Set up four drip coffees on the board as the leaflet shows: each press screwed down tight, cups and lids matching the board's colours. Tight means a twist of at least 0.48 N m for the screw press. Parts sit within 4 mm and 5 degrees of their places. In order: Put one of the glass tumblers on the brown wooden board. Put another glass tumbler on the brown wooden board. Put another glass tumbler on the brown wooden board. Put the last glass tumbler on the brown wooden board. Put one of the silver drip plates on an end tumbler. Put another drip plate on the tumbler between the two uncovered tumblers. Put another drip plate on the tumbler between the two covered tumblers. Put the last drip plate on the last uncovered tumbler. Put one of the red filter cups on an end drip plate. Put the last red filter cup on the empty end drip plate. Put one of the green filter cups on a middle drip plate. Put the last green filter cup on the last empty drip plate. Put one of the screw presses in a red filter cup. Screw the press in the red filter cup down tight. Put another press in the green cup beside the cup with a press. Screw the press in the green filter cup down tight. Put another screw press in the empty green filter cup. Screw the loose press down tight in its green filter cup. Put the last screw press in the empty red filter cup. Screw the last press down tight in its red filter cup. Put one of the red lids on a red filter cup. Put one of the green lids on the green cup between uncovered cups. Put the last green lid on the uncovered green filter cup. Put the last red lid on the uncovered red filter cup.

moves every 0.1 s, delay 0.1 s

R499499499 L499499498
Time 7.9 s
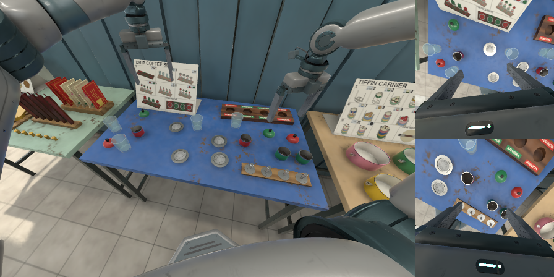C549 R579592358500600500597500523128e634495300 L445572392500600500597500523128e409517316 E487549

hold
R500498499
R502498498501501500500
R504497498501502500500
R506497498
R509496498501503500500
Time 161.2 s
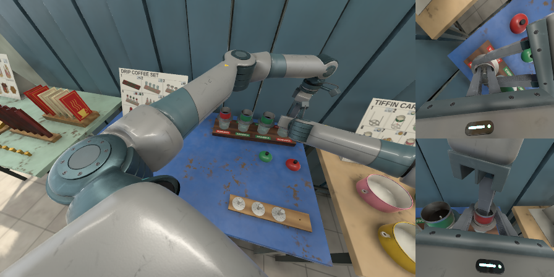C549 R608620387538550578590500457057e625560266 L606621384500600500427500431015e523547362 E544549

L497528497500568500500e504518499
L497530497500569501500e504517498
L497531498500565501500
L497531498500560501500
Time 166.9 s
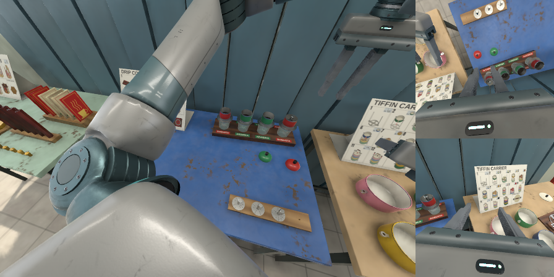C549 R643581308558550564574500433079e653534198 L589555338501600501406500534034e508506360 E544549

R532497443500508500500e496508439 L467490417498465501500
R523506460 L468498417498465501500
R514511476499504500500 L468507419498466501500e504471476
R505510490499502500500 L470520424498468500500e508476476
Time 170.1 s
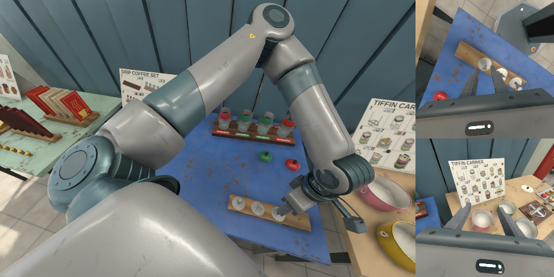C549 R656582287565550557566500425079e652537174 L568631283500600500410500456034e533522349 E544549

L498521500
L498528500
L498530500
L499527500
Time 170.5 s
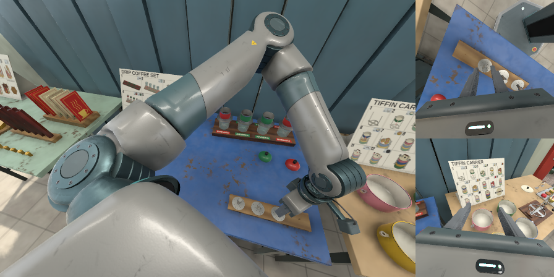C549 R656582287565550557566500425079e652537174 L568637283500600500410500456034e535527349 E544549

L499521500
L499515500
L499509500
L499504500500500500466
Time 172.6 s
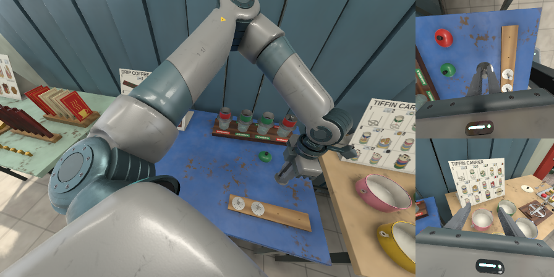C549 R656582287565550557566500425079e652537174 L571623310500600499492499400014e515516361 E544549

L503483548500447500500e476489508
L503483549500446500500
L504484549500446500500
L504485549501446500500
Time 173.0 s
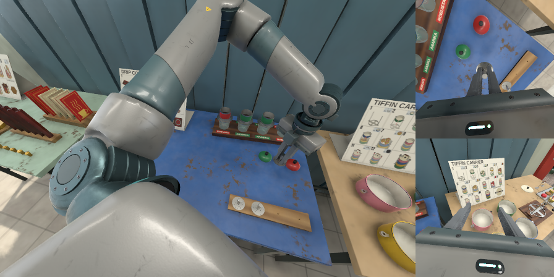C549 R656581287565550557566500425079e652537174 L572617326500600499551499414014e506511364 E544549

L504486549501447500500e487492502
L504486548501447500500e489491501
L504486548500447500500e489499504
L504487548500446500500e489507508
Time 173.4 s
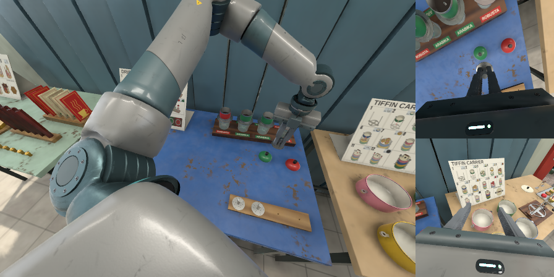C549 R656582287565550557566500425079e652537174 L574612343500600500592500460014e500508365 E544549

L504488549500446500500e491507507
L504489549501446500500e493511508
L503490549501446500500e496512507
L503491548501446500500e498510505
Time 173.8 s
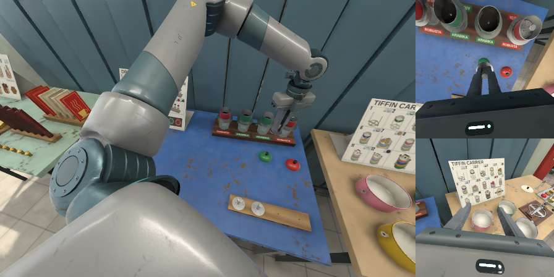C549 R656582287565550557566500425079e652537174 L576608359500600499598501522014e496510367 E544549

L504491548501447500500e503504500
L504493547501448500500e507502498
R499499500 L504494545501450500500e510503497
L503497539501456500500e509505498
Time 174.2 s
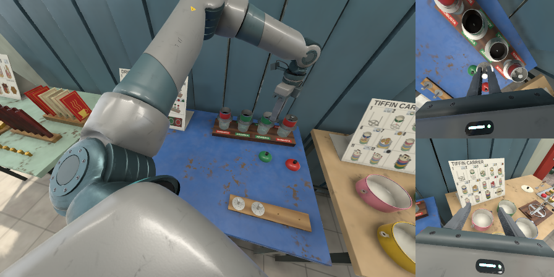C549 R656582286565550557566500425079e652537174 L577606375499600499567501575014e496512368 E544549

L502499532501464499500e510506499
L501501523501475500500
L500502515501483500500
L499503509501490500500
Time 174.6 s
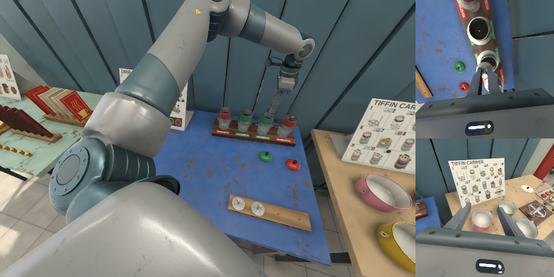C549 R656582287565550557566500425079e652537174 L578605387500600499527501596014e498513368 E544549

L499503505
hold
L499500501500499499500
hold
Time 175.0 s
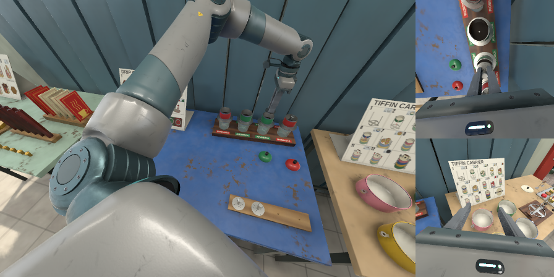C549 R656582287565550557566500425079e652537174 L578607389500600500518500598014e499514368 E544549

hold
L499499499500500500500
hold
R496498502
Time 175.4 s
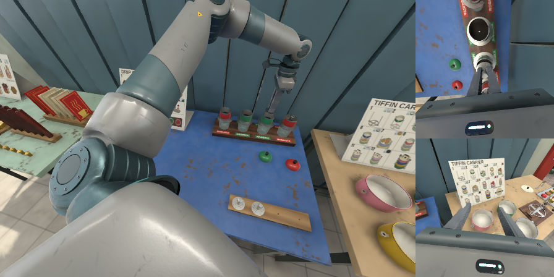C549 R656582287565550557566500425079e652537174 L578607389500600500518500598014e499514368 E544549

R492496507501499499500
R482496519501498499500
R470498533502497498500e505495548
R458503547502496497500e505499571
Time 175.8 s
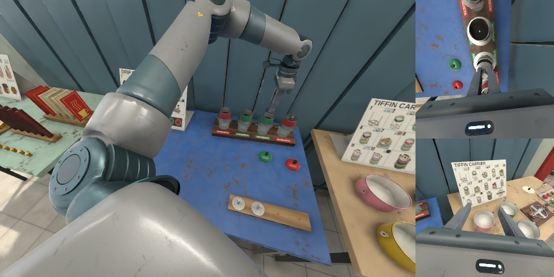C549 R653581290564549559567500426079e653537177 L578607389500600500518500598014e499514368 E544549

R449508557503495496500e501502587
R444512562504494496500e495508594
R442514563504494496500e489512595
R442516563504494496500e484516591
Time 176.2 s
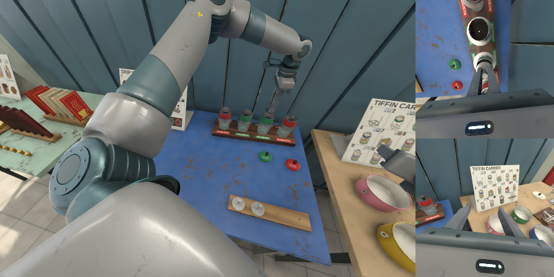C549 R637584308563545564571500430079e653537202 L578607389500600500518500598014e499514368 E544549

R443517562504494496500e477520588
R443518562504494496500e471522584
R443519562505494496500e468523578
R442520562505494497500e465525572
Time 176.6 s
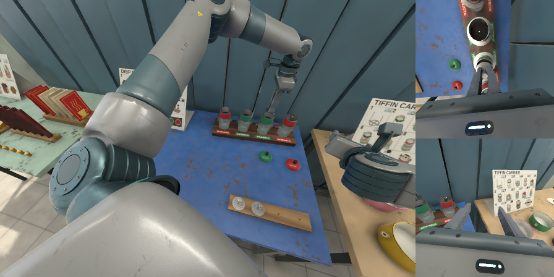C549 R618589329560539569576499435079e646542233 L578606389500600500518500598014e499514368 E544549

R443520562505493497500e460526567
R443522561504493497500e457526563
R444523561504493496500e455527557 Le503505501
R444525560505494497500e451528554
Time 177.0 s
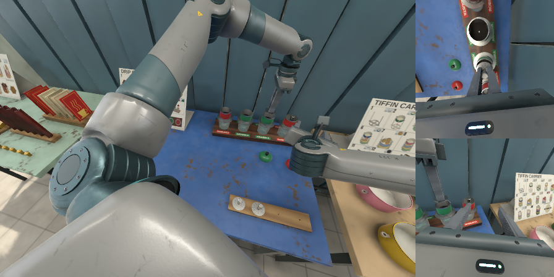C549 R599597350557533575580500440079e633550256 L578606389500600500518500598014e499514368 E544549

R445527560505494497500e451528548
R448529556505494497500e451529542
R453531551504494497500e453530535
R463529540503495498500e462528525
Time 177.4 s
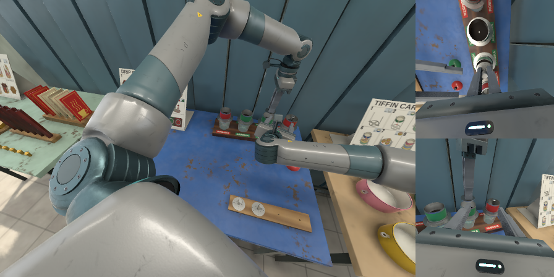C549 R579608372553526581584500445079e612562277 L579607389500600500518500598014e499514368 E544549

R475526526e474523515
R488517514501498500500e486516507
R496509505e495508502
hold
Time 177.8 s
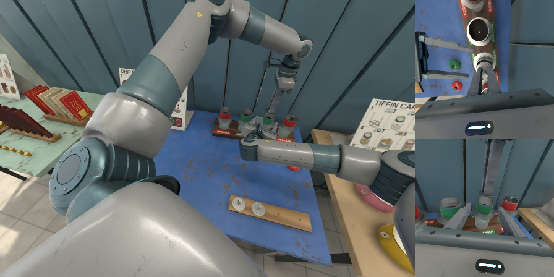C549 R573615379551524582585500447079e605567281 L579607389500600500518500598014e499514368 E544549

hold
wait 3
R501499498
R502499497
hold
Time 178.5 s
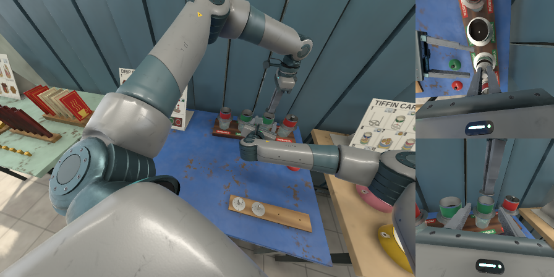C549 R573615380551525583585500448079e605568281 L579606389500600500518500598014e499514368 E544549

hold
hold
R503500503
R507501508
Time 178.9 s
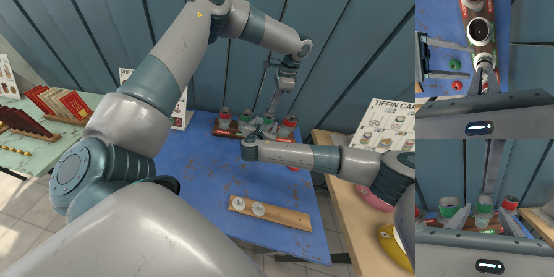C549 R573615379551525583585500448079e605568281 L579607389500600500518500598014e499514368 E544549

R512504516
R516505522e497504501
R516506524e496502502
R515505522e495501503
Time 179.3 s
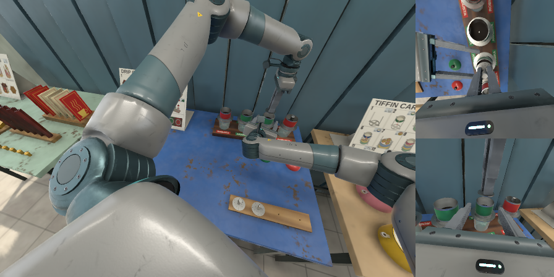C549 R577617385551525583585500448079e604569281 L579607389500600500518500598015e499514368 E544549

R511504517
R508502512
R505501506
hold
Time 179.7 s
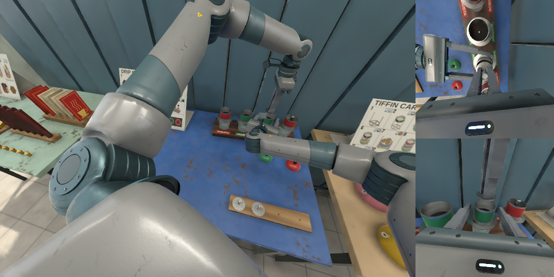C549 R581619391551525583585500448079e603569281 L579607389500600500518500598015e499514368 E544549

hold
hold
R500498499500500500469
hold
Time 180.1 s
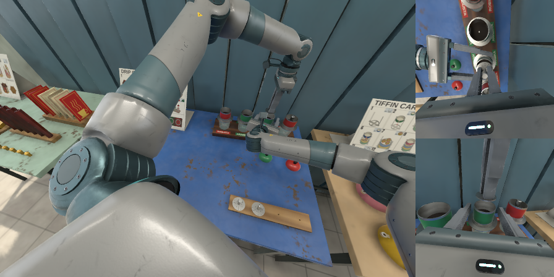C549 R581619392551525583585500448079e603570281 L579607389500600500518500598015e499514368 E544549

hold
hold
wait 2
L501501497
R500499498 L501505497
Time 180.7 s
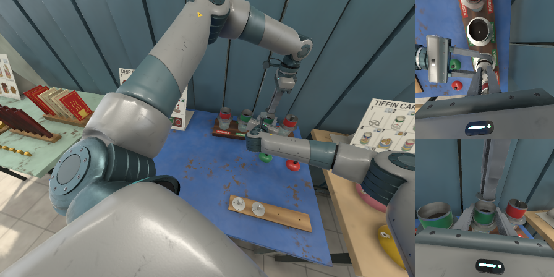C549 R581619392551525583585500448057e603569281 L579607389500600500518500598015e499514368 E544549

L501511497e509506499
L501516498e508509500
L500521498
L500524498
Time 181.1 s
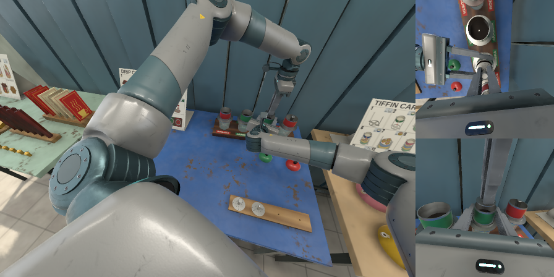C549 R581619392551525583585500448057e603570281 L579611389500600500518500598015e500515367 E544549

L499524498
L500520498
L500514498
L500509499
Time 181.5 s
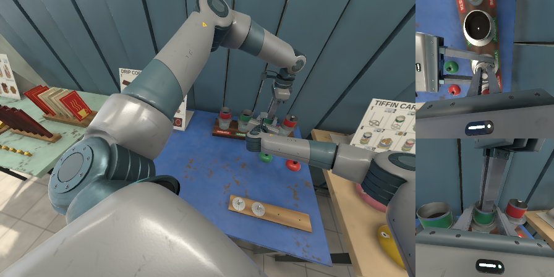C549 R581619392551525583585500448057e603570281 L579619388500600500518500598015e501520368 E544549

L500504499
hold
hold
hold
L500499499500524500500e498514505
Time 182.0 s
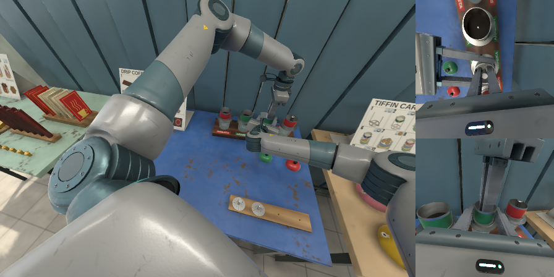C549 R581619392551525583585500448057e603570281 L579620389500600500518500598015e502521369 E544549

L500499499500549500500e492528511
L499499499500569500500
R499499499 L499499500500574500500
L499499500500574500500
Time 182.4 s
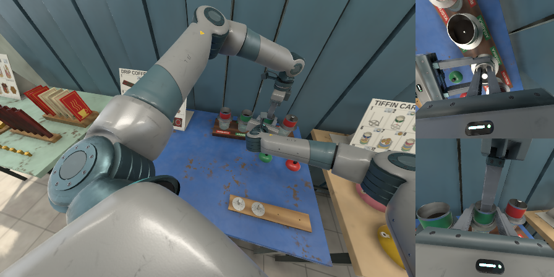C549 R581619392551525583585500448057e603570281 L579621388500600500557500582015e499527372 E544549

L499499499500574500500
L500499499501573500500e500514503
L500499499501573500500
L500499499500572500500e502510501
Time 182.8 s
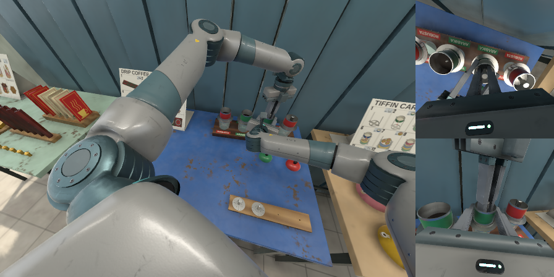C549 R581619392551524583585500448057e603570281 L579621389500600500600500501015e497533374 E544549

L500499499500572500500
L500499499500573500500e501509501
L500499499500573500500
L500499499500573500500e501507500
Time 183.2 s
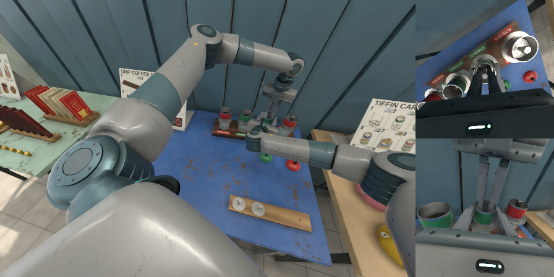C549 R581619392551525583585500448057e603570281 L579621389500600500575500434015e497535374 E544549

L500499499501572500500
L500499499500572499500
L500499499500572500500e501510501
L500499499500573500500
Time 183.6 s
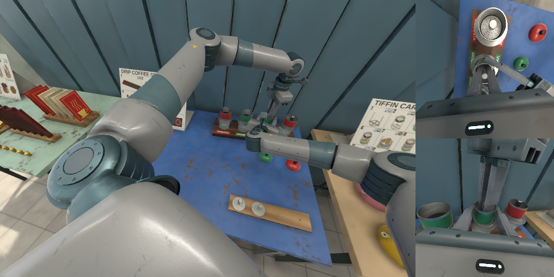C549 R581619392551524583585500448057e603570282 L579620389500600500501500400015e496537375 E544549

L500499499500573500500e502507500
L500499499500573499500
L500499499500573499500e501505500
L500499499500573500500
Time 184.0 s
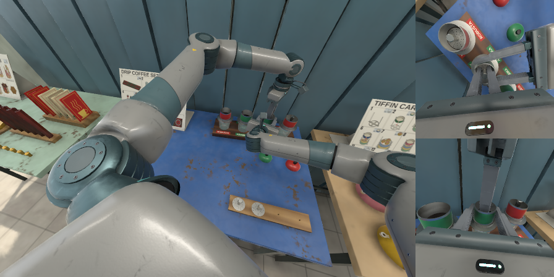C549 R581619392551525583585500448057e603570282 L579621389500600500420500441015e496540375 E544549

L500499499500572500500
L500499499500572500500e502509500
L500498499500572500500
L499498499500573500500e501506500
